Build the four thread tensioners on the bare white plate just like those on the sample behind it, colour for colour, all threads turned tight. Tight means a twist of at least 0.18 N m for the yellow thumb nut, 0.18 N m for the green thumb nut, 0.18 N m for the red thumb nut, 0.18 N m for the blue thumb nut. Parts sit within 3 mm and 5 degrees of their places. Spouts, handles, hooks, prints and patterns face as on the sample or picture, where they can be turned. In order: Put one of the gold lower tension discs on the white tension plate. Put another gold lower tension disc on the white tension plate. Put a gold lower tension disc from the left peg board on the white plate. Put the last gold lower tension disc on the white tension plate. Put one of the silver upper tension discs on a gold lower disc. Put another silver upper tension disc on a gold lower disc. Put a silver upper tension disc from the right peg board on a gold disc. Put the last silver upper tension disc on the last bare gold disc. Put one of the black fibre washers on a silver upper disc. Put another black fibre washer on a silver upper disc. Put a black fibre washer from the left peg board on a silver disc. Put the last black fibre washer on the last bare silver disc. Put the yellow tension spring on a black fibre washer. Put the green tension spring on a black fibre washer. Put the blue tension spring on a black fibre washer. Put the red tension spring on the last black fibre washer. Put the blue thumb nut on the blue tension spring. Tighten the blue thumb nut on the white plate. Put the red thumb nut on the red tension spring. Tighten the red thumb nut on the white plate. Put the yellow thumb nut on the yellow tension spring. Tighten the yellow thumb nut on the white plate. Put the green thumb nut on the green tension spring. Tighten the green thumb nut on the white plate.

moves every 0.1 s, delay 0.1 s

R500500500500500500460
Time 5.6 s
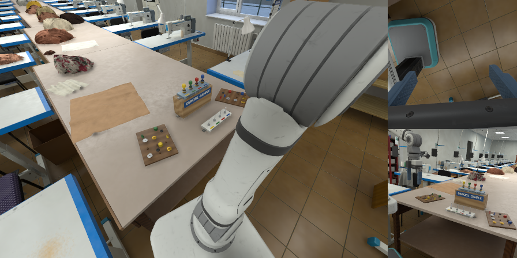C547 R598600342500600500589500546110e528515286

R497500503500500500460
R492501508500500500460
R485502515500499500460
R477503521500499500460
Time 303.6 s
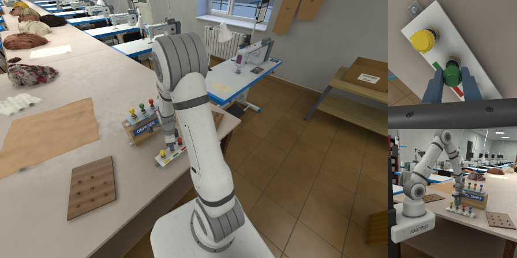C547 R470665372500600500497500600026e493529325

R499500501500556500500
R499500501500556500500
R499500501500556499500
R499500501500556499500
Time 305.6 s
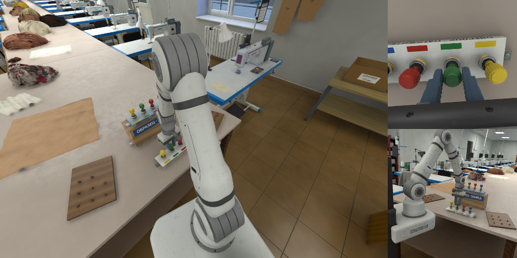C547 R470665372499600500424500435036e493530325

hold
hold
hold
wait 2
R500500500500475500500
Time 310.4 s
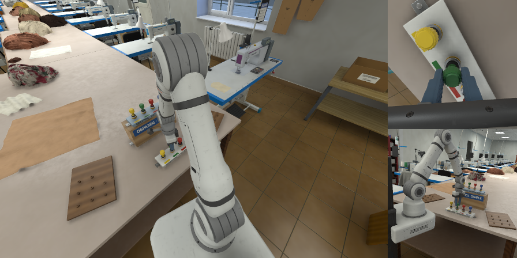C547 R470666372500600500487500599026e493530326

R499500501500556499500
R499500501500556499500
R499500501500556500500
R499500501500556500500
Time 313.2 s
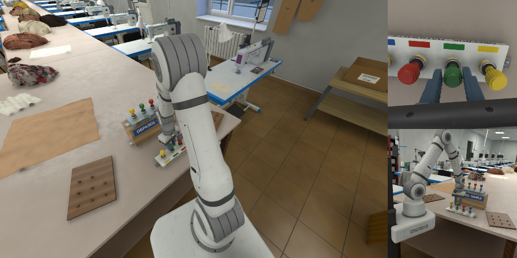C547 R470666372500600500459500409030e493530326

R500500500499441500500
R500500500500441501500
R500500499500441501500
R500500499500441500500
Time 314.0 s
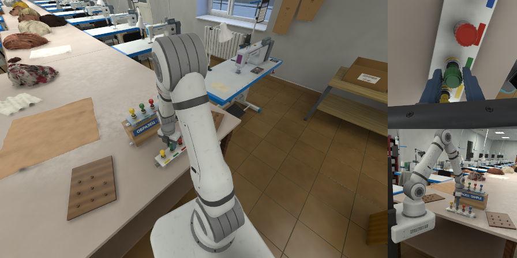C547 R470666372500600500597500477030e493530326

R500500500500441500500
R501500500500441500500
R500500500500441500500
R500500500500441500500
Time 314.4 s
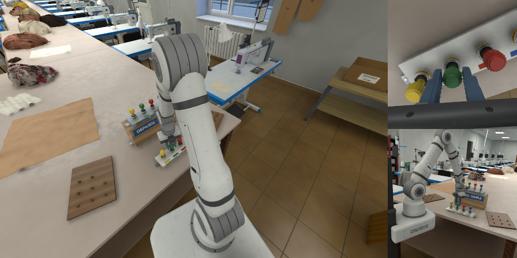C547 R470666372500600500579500561030e493530326

R500500500500441500500
R500500500500441500500
R500500500500441500500
R500500500500441500500
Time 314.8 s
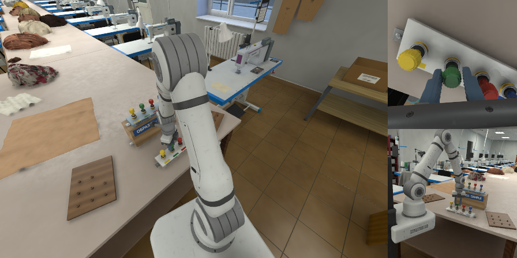C547 R470666372500600500503500600030e493530326

R500499500500442500500
R500499500500442500500
R500500500500441500500
R500500500500444500500
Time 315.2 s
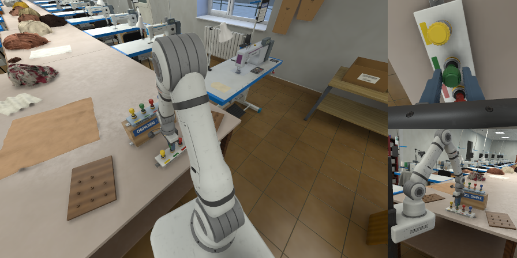C547 R470666372500600500433500575030e493530326

R500500500500463500500
R500500499500483500485
R500500499500494500500
hold
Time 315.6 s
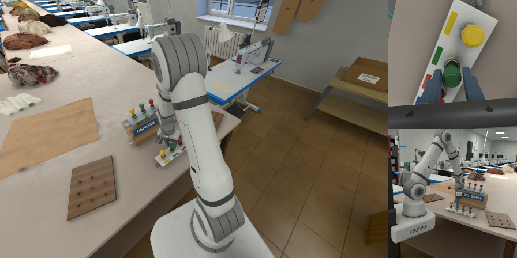C547 R469666372500600500404500527030e493530326

hold
hold
hold
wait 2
R500499501500515500500
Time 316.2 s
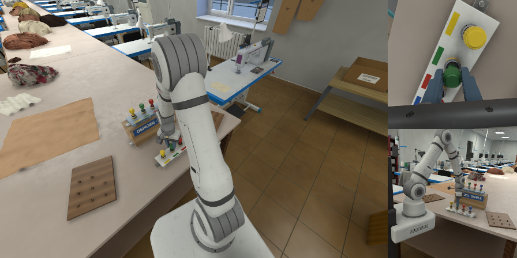C547 R470666372500600500403500525026e493530326

R500499501500532500500
R500499501500544500500
R500499501500552500500
R500500501500556500500
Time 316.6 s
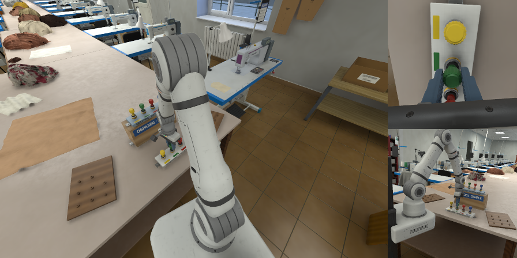C547 R470666372500600500435500576026e493530326

R500500501500556500500
R500500501500556500500
R500500501500557499500
R500500501500557499500
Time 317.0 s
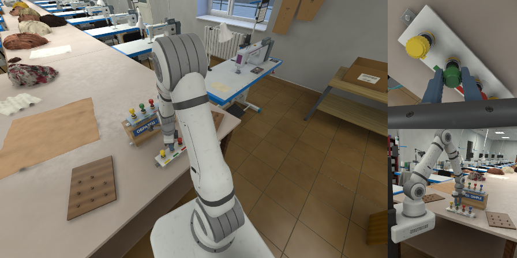C547 R470666372500600500513500599026e493530326

R500500501500556500500
R500500501500556500500
R500500501500557500500
R500500501500557499500
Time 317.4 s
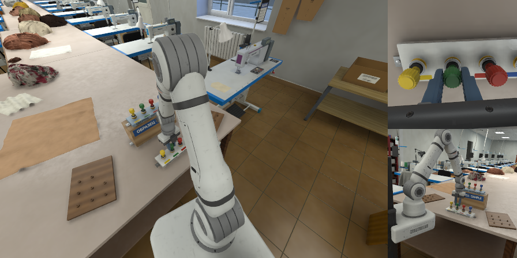C547 R470666372500600500582501557026e493530326

R500500501500557499500
R500500501500556499500
R500500501500556499500
R500500501500557499500
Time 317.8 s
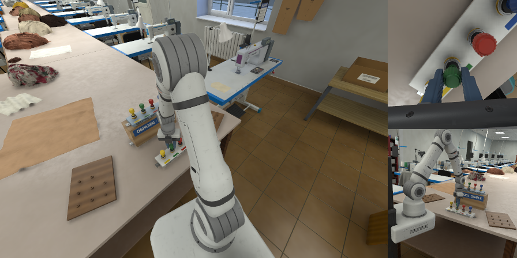C547 R470666372500600500597500478026e493530326

R500500501500557499500
R500500501500556499500
R500500501500555499500
R500500501500551499500
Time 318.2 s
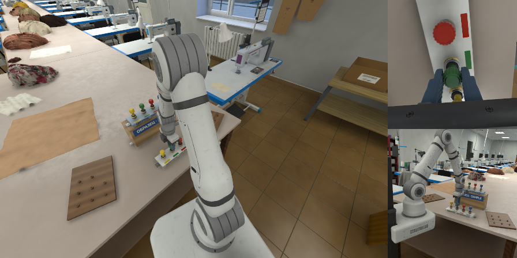C547 R470666372499600500558500418026e493530326

R500500501500546499500
R500500501500539499500
R500500501500533500500
R500500501500527500500
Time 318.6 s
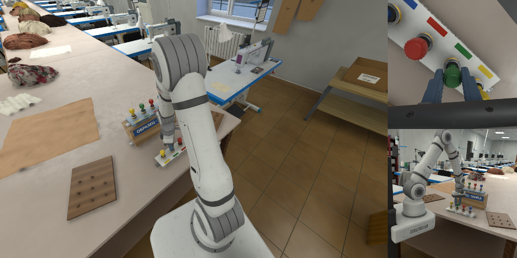C547 R470666372500600500493500400026e493530326

R500500501500521500500
R500500501500512500500
R500500501500505500500
hold
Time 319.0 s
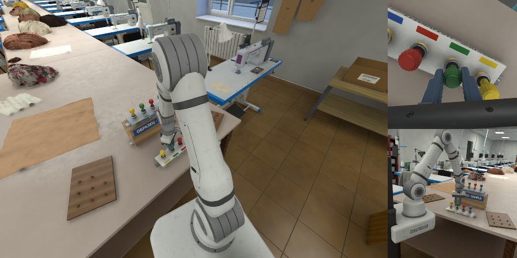C547 R470666372500600500475500403025e493530326

hold
R500500501500501500510
R500500501500501500507
hold
hold
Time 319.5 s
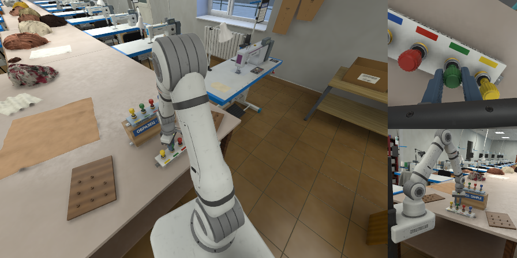C547 R470666372500600500474500404032e493530326

hold
hold
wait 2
R500493499
R500485499500500500512
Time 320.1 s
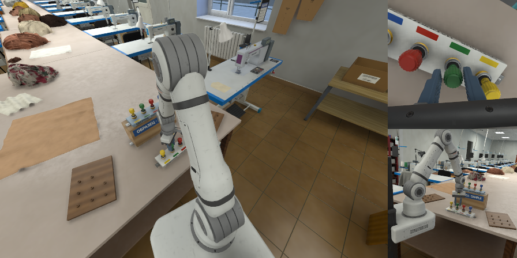C547 R470666372500600500473500404032e493530326

R501475498
R504468497500500500527
R508463493
R512461488
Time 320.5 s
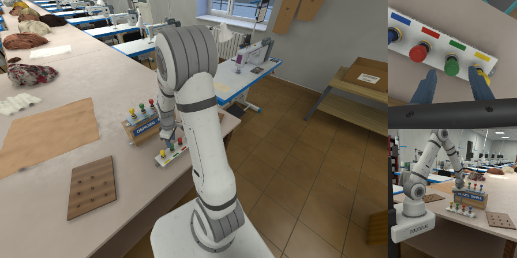C547 R471652370500600500473500404056e499523315

R514465486
R514472486
R511481489
R506489493
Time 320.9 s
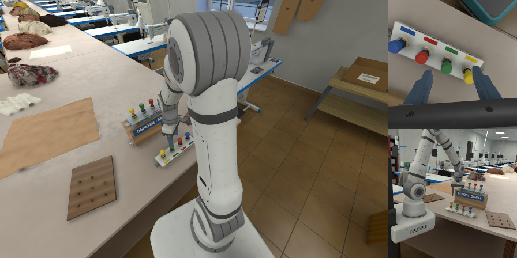C547 R477640365499600500473500404059e506518303

R503495497
hold
hold
hold
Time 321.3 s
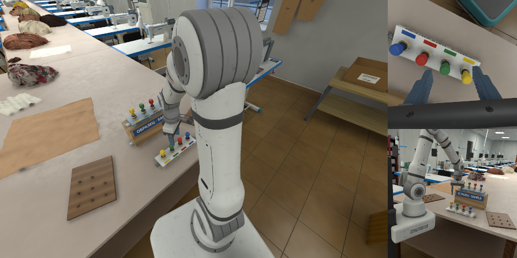C547 R478638364500600500473500404059e506517301

hold
hold
hold
hold
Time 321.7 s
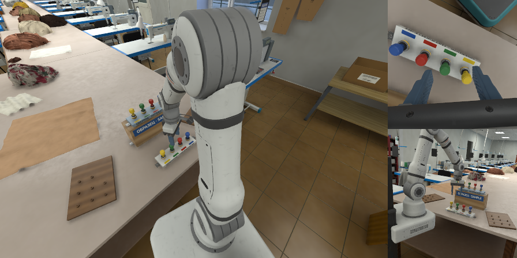C547 R478639364500600500473500404059e506517301

hold
hold
hold
hold
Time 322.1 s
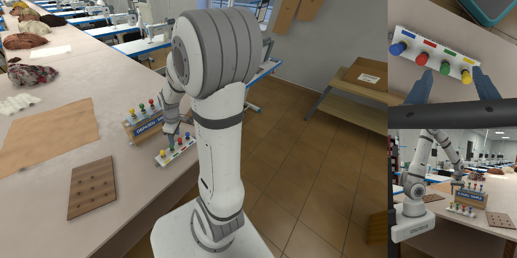C547 R478639364500600500473500404059e506517301

done
